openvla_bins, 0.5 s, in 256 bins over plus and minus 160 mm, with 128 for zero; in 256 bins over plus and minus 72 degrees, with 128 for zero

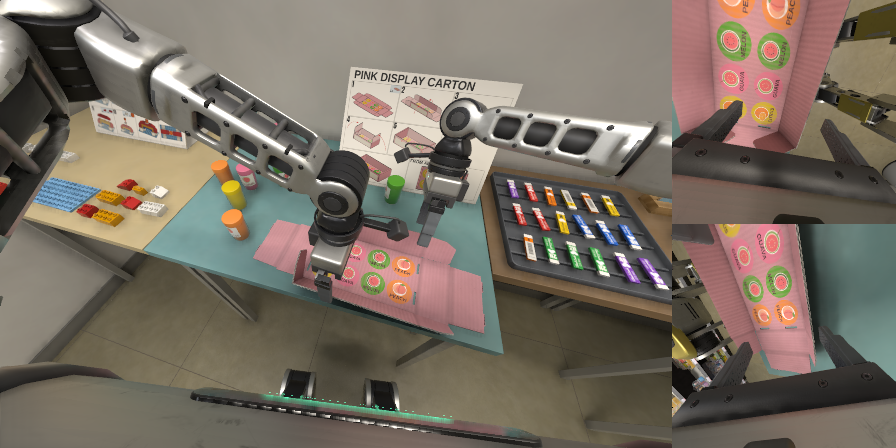R 183 10 469, -15 87 46, 30 -41 86, 93. L 3 83 427, -1 62 78, -34 74 -59, 110. Base. Head 6 52. Camera 480, 0 -61 -79

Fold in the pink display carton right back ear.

169 160 134 127 128 128 255 133 132 125 128 128 128 255 128 128 128 128 128
